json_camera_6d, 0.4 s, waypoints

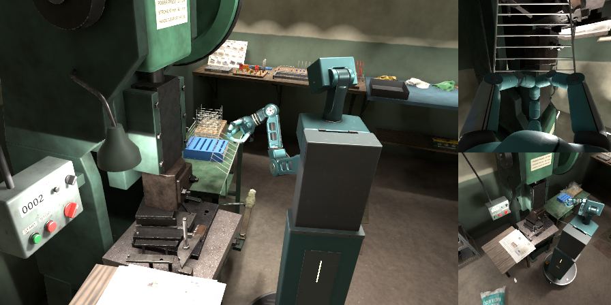R -3 -66 1517, -74 54 -39, 44 -5 -90, 0, tips 0 -8 137, 8 4 137, -8 5 137. Base. Camera 1754, 3 -88 -47
{"arm": {"position": [-0.003, -0.066, 1.517], "rotation": [0.506, 0.839, 0.201, 0.439, -0.050, -0.897], "gripper": 0.000, "thumb": [0.000, -0.008, 0.137], "index": [0.008, 0.004, 0.137], "middle": [-0.008, 0.005, 0.137]}, "base": [0.000, 0.000, 0.000]}

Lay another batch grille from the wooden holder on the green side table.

{"arm": {"position": [-0.114, -0.030, 1.609], "rotation": [0.468, 0.877, 0.105, 0.234, -0.009, -0.972], "gripper": 0.000, "thumb": [0.000, -0.002, 0.132], "index": [-0.001, 0.000, 0.130], "middle": [0.001, -0.001, 0.130]}, "base": [0.000, 0.000, 0.000]}
